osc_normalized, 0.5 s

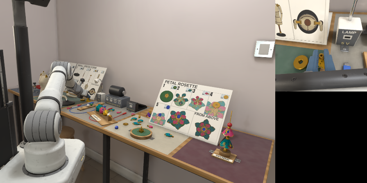R 30 868 42, 35 76 -54, 91 -42 -1, 12. Base. Camera 385 -695 475, 3 97 -23, 100 -2 5

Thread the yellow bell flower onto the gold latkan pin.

[0.089, -0.083, 0.258, -0.004, 0.004, -0.049, 0.86, 0.000, 0.000, 0.000]
